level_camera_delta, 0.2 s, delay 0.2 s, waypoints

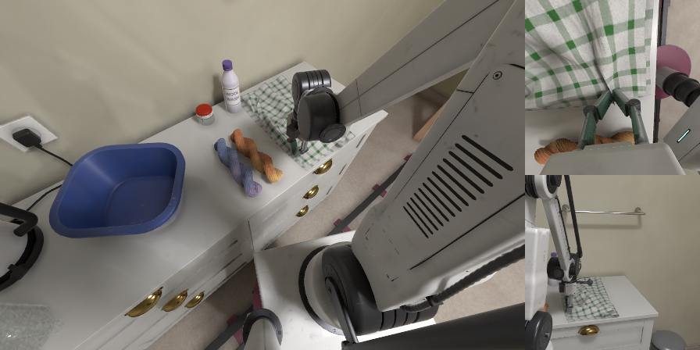R 115 551 425, 0 100 0, 63 0 -78, 3. Camera 1386, 0 86 52, 100 0 0

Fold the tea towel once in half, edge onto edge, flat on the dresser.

R499500500500500500497
